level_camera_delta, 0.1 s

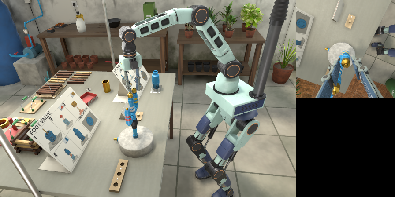R -112 577 956, 0 100 0, 88 0 47, 36. Base. Camera 915, -4 56 83, 100 6 0

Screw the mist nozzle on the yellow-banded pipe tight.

R500500500500498500500 B500500500
